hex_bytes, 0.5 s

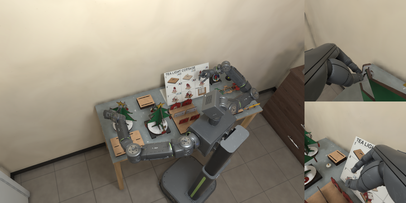R 446 1295 1170, -43 77 -48, -74 0 67, 8, tips 12 25 105, 13 54 106, 5 37 62, -8 34 55, -18 33 50. L -245 1441 958, 2 74 67, 99 7 -10, 0, tips 13 -33 105, 14 -45 106, 6 -36 56, -8 -34 51, -18 -34 46. Base. Camera 2436, 4 80 59, 100 -5 0

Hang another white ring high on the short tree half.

800800800800800800E668008008008008008008008008008008008008008008007F980E805800800800FE4800800800800800800800800800800800800800800800800800800
